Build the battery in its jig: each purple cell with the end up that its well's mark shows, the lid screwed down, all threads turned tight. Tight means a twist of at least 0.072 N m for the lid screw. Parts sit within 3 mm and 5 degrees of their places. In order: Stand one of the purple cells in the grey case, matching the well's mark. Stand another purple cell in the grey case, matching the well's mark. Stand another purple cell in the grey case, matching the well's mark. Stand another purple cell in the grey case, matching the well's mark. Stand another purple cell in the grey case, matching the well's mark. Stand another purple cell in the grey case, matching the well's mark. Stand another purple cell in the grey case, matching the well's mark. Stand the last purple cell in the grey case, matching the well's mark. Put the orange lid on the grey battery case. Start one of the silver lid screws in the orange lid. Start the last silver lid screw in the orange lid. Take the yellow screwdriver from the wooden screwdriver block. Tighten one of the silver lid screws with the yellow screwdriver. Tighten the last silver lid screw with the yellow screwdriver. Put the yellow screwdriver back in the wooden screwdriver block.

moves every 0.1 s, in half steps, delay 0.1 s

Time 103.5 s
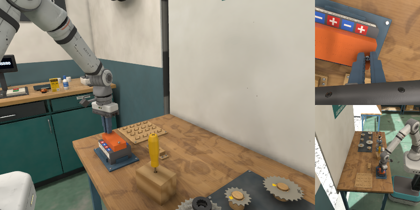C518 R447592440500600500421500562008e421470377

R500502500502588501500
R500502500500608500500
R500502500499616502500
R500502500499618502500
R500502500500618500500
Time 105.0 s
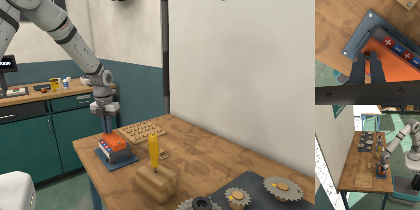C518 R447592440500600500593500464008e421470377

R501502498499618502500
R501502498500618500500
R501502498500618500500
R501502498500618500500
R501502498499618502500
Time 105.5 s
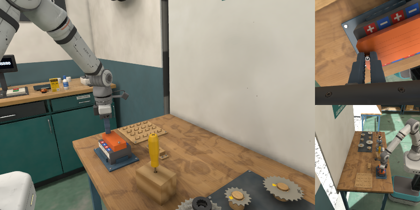C518 R447592440500600500507500400008e421470377

R500502500501618503500
R500502500502618501500
R500502500500618500500
R500502500500618500500
R498502499502620501500
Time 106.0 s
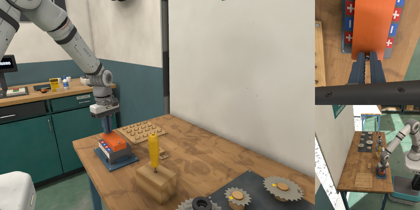C518 R447593440500600500425500434008e421470377

R498502499502616501500
R500502500499602502500
R500502500499582502500
R500502500500550500500
hold
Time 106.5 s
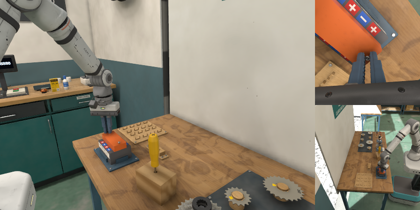C518 R447593440500600500401500514008e421470377

R500502500500504500500
hold
R500502500500500500512
hold
hold
hold
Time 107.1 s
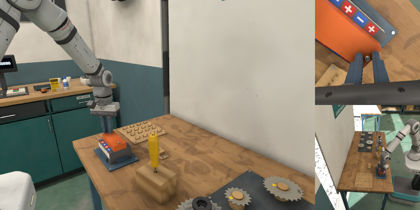C518 R447593440500600500402500518019e421470377

R499494497
R503472495500498500500
R513446491500492500530
R534428477500472500500
R556422460500452500500
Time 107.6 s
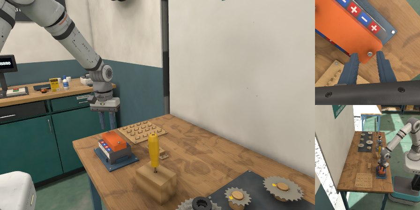C518 R448586439500600500401500514033e420468374

R573428445500434500500
R579436436500422500500
R580448428498416499500
R579454422498414499500
R577460417498414499500
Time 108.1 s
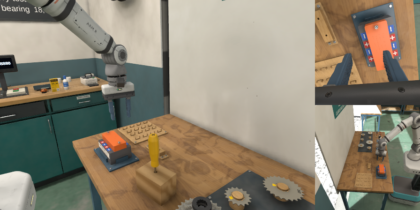C518 R467569424500600500412500453050e423461360

R575464413498414499500
R573470409499414497500
R568472406498414499500
R564476401498414499500
R559480397498416499500
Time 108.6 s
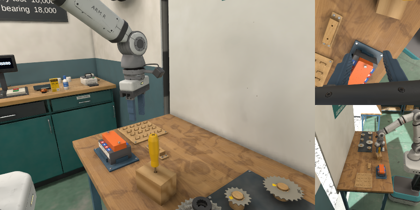C518 R485561401499600500468500405050e425458347

R553486396499422497500
R546492399498430499500
R534506422498450499500
R521516449498472499500
R508514477498488499500
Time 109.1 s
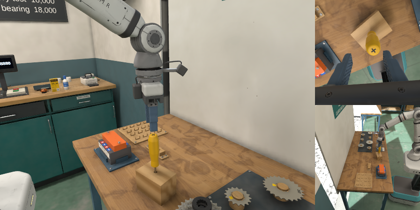C518 R497560378499600501524501403050e425456338

hold
hold
hold
hold
R499508502500498500500
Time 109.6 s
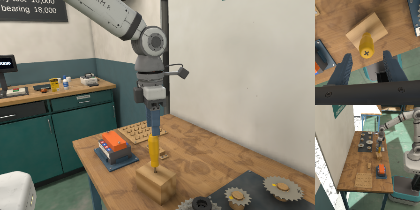C518 R497561376500600500527500404050e426456338

R498520503500496500500
R499540502500496500500
R500554500
R500562500
R500558500
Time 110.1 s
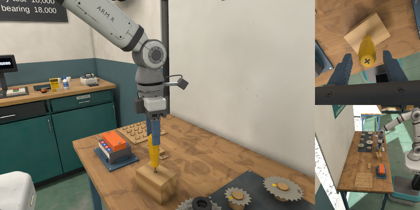C518 R497570376500600500529500404050e429457339

R499546502
R500530500
R500514500
hold
hold
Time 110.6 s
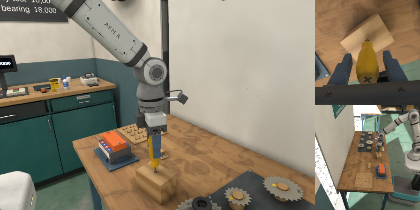C518 R497578376500600500529500404050e434460342

R500500500500500500460
R500500500500500500460
R500500500500500500460
R500500500500500500460
hold
hold
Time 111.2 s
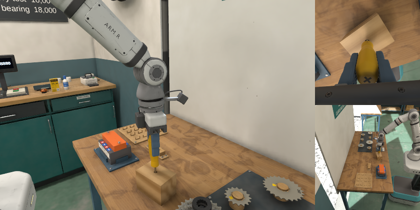C518 R497578376500600500529500404027e434460342

hold
hold
R498476499
R498452499
R498432499
R500428500
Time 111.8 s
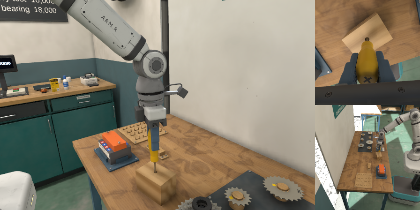C518 R497572376500600500529500404027e432459341

R500428500
R497430505500496500500
R482442521500480500500
R467454543500460500500
R455468559500430500500
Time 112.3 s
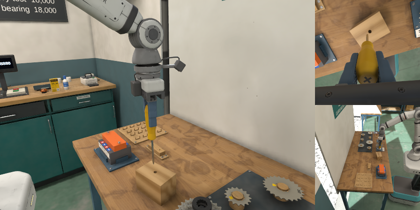C518 R495556379500600500538500407027e424455337

R452476564500408500500
R447486564500394500500
R447490564500390500500
R446494565500388500500
R446494565501388498500
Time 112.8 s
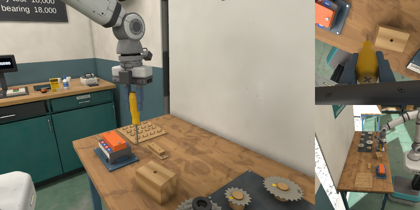C518 R482551395500600500595500467027e418454339

R445500564500388500500
R444502561500390500500
R444508561500398500500
R448512559500410500500
R457520548500438500500
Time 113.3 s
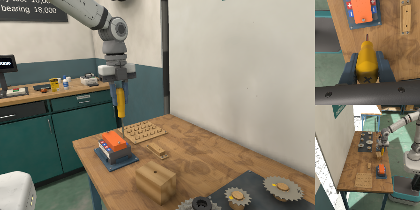C518 R468552411500600500582500558027e416455344

R471526534500466500500
R486518515502486501500
R495506504
hold
hold
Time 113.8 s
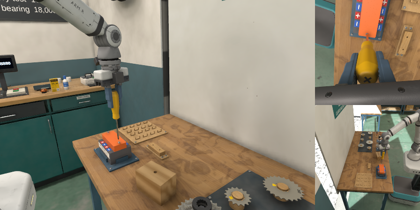C518 R463556417500600500566500575027e416456348

R501504498498500499500
R501508498497500498500
R499514497
R498516499
R500514500
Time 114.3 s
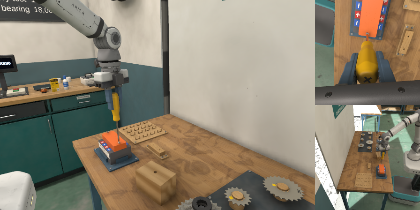C518 R463558417501600499566500575027e416456349

R500510500500504500500
R500510500500526500500
R500510500500554500500
R503508499500580500500
R503508499499598502500
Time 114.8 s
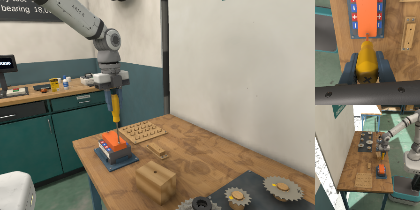C518 R463559417501600499582500557027e416456349

R503508499499606502500
R502508501500606500500
R500508500500606500500
R503508499500608500500
R503508499500608500500
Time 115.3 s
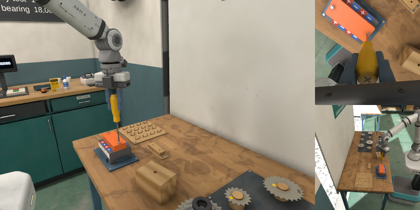C518 R463559417499600498595500470027e417457350

R503508499500604500500
R501508498500592500500
R503508499500576500500
R503508499498546499500
hold
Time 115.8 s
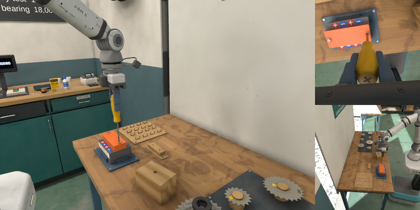C518 R463559417497600500546501411027e417457349

hold
hold
R498506499499528497500
R497504501499558497500
R498504499499586497500
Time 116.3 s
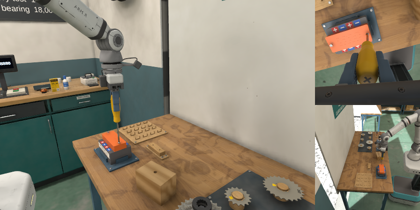C518 R463559417498600500532500405027e417457349

R498504499500602500500
R500504500500610500500
R500504500500610500500
R500504500499610502500
R500504500500612500500
